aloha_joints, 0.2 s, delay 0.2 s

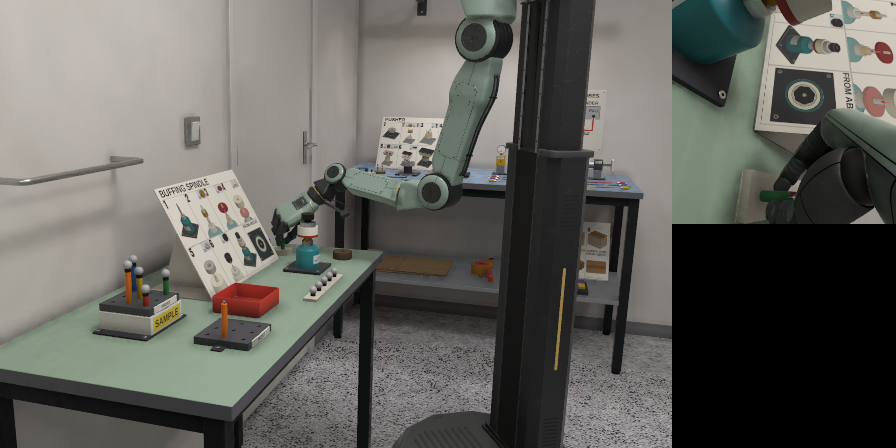R joints 49 9 88 33 -60 -95, 530 -388 44, 25 -52 -82, 90 44 -1, 0, tips 20 42 148, 22 69 150, 8 52 82, -13 49 72. Torso joints 690. Base. Camera 831 1620 523, -22 -95 -21, -97 22 2
[0.862, 0.159, 1.535, 0.572, -1.040, -1.658, 0.00, 0.020, 0.042, 0.148, 0.022, 0.069, 0.150, 0.008, 0.052, 0.082, -0.013, 0.049, 0.072, 0.690, 0.000, 0.000, 0.000]

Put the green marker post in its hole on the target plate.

[0.854, 0.164, 1.627, 0.545, -1.128, -1.597, 0.00, 0.020, 0.047, 0.147, 0.022, 0.064, 0.149, 0.008, 0.053, 0.079, -0.014, 0.051, 0.069, 0.690, 0.000, 0.000, 0.000]
